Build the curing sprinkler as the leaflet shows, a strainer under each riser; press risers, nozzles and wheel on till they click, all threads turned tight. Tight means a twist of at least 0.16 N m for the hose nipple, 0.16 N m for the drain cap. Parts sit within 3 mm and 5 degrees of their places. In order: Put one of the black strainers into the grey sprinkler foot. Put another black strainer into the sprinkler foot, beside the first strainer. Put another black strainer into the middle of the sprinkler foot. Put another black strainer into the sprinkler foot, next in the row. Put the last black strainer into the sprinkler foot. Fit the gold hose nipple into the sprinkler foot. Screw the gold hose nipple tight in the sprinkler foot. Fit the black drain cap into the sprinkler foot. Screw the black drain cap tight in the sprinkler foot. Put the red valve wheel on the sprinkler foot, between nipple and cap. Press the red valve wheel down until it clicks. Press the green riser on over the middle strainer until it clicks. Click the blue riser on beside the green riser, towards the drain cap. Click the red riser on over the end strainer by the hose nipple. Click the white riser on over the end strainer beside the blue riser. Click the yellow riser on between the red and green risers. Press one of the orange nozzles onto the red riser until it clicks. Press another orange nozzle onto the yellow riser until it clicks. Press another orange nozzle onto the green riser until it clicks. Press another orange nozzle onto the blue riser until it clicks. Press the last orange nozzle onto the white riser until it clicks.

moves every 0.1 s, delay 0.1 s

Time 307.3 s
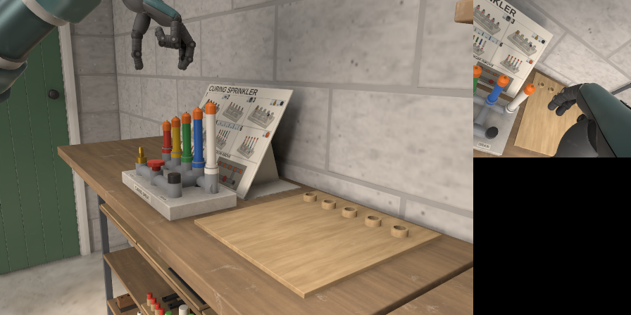C513 R462500449500600500592500539070t515504624i524589625m507589625r490540566l478539560e466467362

hold
hold
hold
hold
hold
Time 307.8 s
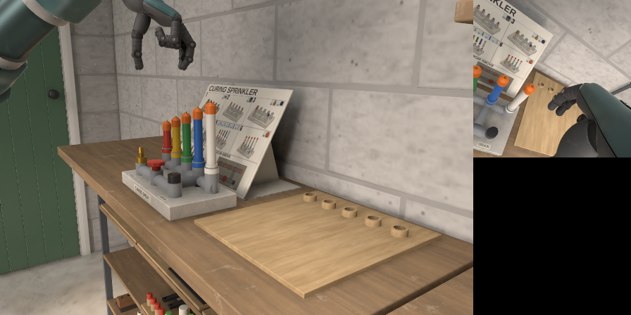C513 R462500449500600500592500539070t515504624i524589625m507589625r490540566l478539560e466467362

done
